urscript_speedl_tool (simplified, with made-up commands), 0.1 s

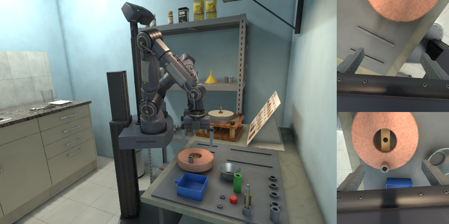R 114 363 824, 0 100 0, 95 0 -30, 110. L 123 374 1001, -1 100 0, -100 -1 3, 110. Base. Camera 503, -1 25 97, 100 5 0

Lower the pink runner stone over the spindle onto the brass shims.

right: speedl(in_tool([-0.120, -0.025, 0.101, 0.00, 0.02, -0.27]), a=5)
right: rq_move(0)
left: speedl(in_tool([0.140, -0.020, 0.077, 0.00, -0.01, 0.41]), a=5)
left: rq_move(0)
set_base([0.000, 0.000, 0.00])
